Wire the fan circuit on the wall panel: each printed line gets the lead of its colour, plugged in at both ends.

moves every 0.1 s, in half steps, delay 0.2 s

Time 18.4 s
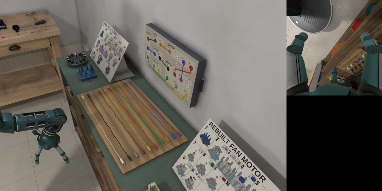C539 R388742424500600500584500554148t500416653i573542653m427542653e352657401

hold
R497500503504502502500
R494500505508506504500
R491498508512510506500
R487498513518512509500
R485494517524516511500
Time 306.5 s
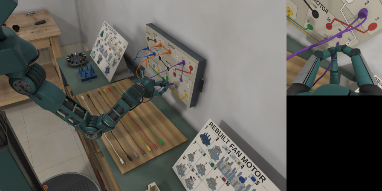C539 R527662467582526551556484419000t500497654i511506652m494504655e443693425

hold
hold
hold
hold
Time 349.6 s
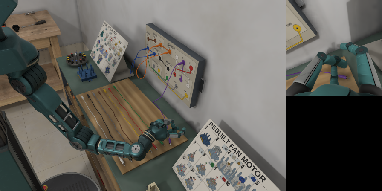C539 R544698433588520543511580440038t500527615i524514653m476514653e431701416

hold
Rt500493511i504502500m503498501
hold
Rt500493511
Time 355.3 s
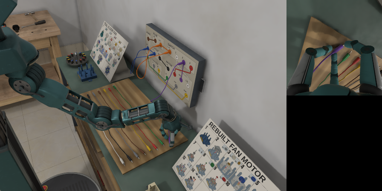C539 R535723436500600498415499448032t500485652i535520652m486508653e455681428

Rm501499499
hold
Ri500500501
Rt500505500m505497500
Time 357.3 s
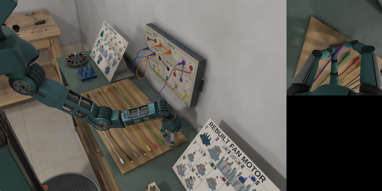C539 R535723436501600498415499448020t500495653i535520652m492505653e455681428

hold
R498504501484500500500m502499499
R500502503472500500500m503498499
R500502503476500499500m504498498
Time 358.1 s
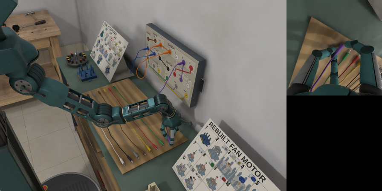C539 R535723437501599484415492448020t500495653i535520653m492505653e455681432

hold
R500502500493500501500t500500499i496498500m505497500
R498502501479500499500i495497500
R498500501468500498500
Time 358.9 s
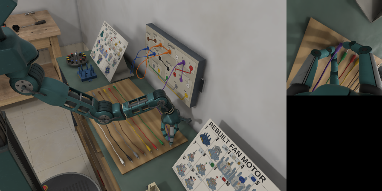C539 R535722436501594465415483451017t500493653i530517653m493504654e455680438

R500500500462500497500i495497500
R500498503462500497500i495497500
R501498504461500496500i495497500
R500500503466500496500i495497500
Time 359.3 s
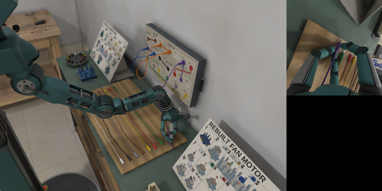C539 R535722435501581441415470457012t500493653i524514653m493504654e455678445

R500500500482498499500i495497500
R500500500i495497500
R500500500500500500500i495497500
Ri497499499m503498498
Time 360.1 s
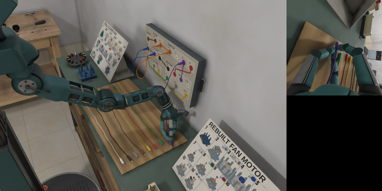C539 R535722435502565424414462465004t500494652i516509653m495503653e456674451

hold
R499498498
R496490498
R495480497
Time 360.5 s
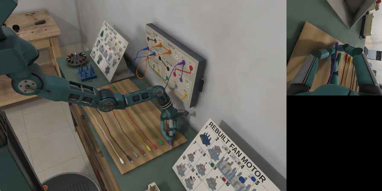C539 R535722436502565424414462465002t500495652i515509652m495503653e456674451

R491472495
R491470495
R495482497
hold
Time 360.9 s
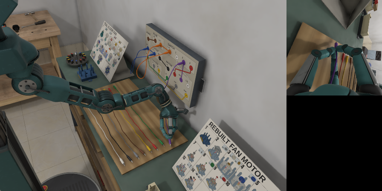C539 R533717435502565424414462465000t500496652i512507650m495503653e455676451

hold
hold
hold
R489488496497496500500
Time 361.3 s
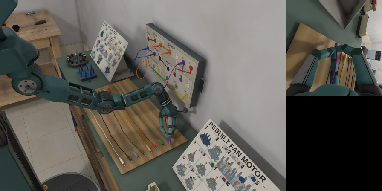C539 R533716434502565424414462465000t500496652i512507650m495503653e454677450

R479474494496492498500
R473468496493484498500
R474466500489478496500
R474468503486472496500
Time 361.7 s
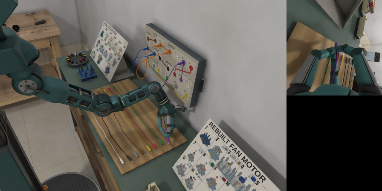C539 R530712434506564423416462462000t500496652i512507650m495503653e452680450

R477468506485468494500
R476468509482468494500
R478468510482468494500
R480468511483466495500
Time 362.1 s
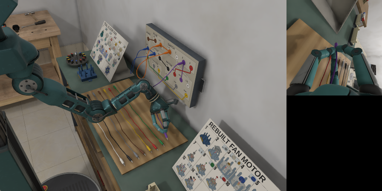C539 R526705435525556421424461448000t500496652i512507650m495503653e442690449

R482468512483466495500
R482466512484466493500
R483468514484466493500
R484468513483468495500
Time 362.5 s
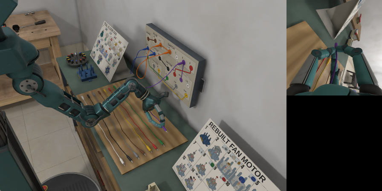C539 R522698438547545424437456436000t500496652i512507650m495503653e433697447

R486468514483468495500
R485468517485466494500
R485468517484466493500
R487468516484466493500
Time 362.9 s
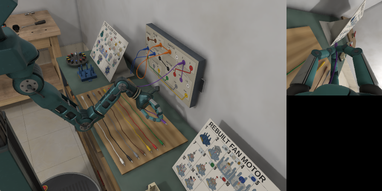C539 R520691441566534433452451427000t500496652i512507650m495503653e426702445

R490468516483466495500
R491470518483466495500
R492468519484466493500
R494470518484466493500
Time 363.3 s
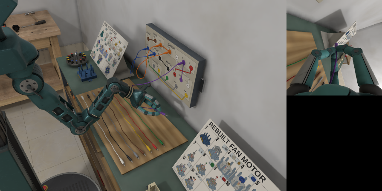C539 R518684445582524449469443424000t500496652i512507650m495503653e421705442

R494470518485466494500
R495468519485466494500
R499470521485466494500
R502470522484466493500
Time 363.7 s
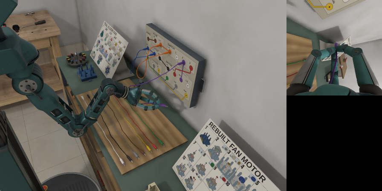C539 R516677450594515469485436425000t500496652i512507650m495503653e419706440

R503470523484466493500
R506472523485466494500
R509474524485466494500
R515476524483466495500
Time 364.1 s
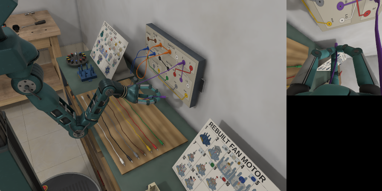C539 R517670455599508491500427431000t500496652i512507650m495503653e421706437

R517478525482466494500
R522482524485466494500
R525486524485466494500
R529486523487470493500
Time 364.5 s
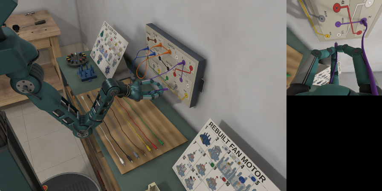C539 R520666461599505515513419442000t500496652i512507650m495503653e428703435

R532490523489476496500
R532494523492482499500
R528496519494490499500
R517498512
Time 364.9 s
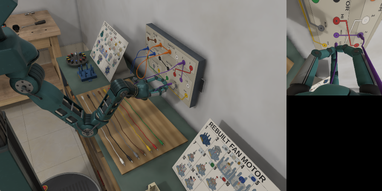C539 R527663466594504535521414453000t500495652i512507650m495503653e435699433

hold
R500500500500500500500
hold
hold
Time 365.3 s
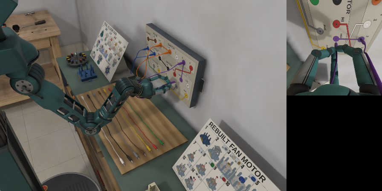C539 R530663469593505537522413456000t500496652i512507650m495503653e439696434

hold
R508500507498504504500
R514498511495508507500
R517496515495512507500
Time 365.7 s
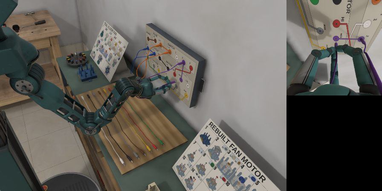C539 R530663468593505537522413456000t500495652i512507650m495503653e439696434

R517496515496512508500
R517498512
R515498509
R513500503
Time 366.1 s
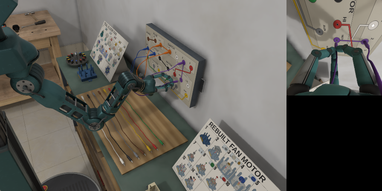C539 R534662471595511530524413456000t500496652i512507650m495503653e442693438

R511500501
R513500503
R513502507
R513502510
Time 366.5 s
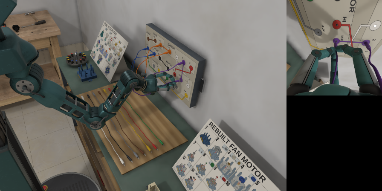C539 R535662471595511530524413456000t500496652i512507650m495503653e444692439

R513504510
hold
hold
Rt500507496i493496497m513492492
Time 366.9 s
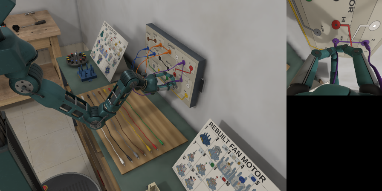C539 R536662472595511529524413456000t500496651i512507650m494503653e444691439

Rt500508496i492495496m514492491
Rt500507497i494497498m512493493
Rt500507496i493496497m513492492
Rt500504498i497498499m509495495
R504506502
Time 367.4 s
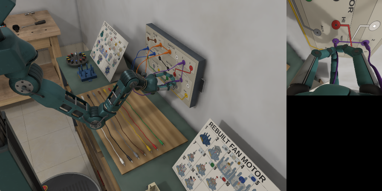C539 R536662472595511529523413456000t500496651i513507650m494503653e444691439

R493506495
R484504490498500501500m510494494
R477500485t500506497i494497497
R480498488t500507497i493496497m512493493
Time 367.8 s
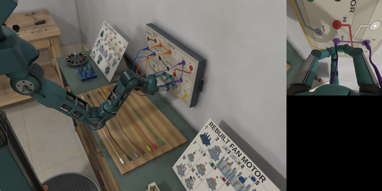C539 R535663471595511529524413456001t500495652i513508651m494503653e444692439

Rt500508496i492495496m513493492
Rm514492491
Rt500510495i490494495m515491490
R501500502t500510494m516491489
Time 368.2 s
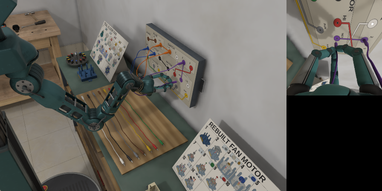C539 R532662469595512529524413457000t500496652i513507651m495503653e442693438

hold
hold
hold
R508498507502496499500
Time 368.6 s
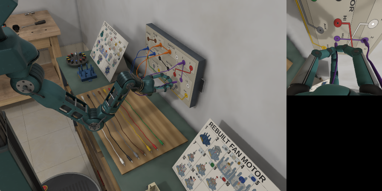C539 R532662469595512529524413457000t500496652i513507651m495503653e442693438

R514496511502494499500
R516498510
R515498509499498498500
R512500506
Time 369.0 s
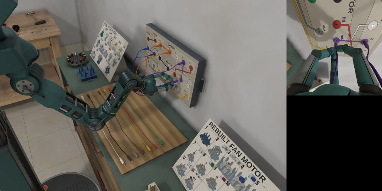C539 R534662471594511532525413457000t500496651i512507651m495503653e443692438

R511500501
R510500502
R509500505m516491490
R509502508
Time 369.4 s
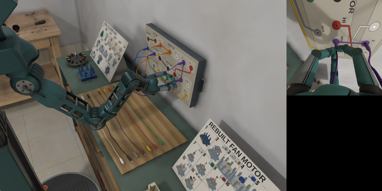C539 R536662472594510532524413458000t500496651i512507651m495503653e444691438

Ri490494495
R508504504501500502500
R508504504
hold
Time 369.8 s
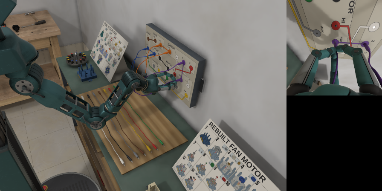C539 R536662472594510532524413457000t500496651i512507650m494503653e445691438

hold
R499504498
R489504493
R482502491
R478500489
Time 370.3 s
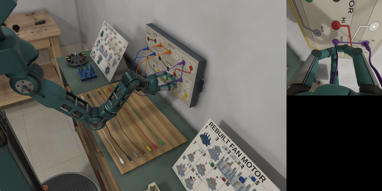C539 R536662472594510533525413457000t500496651i512507651m494503653e445691438

R484498490
hold
R500500500
hold
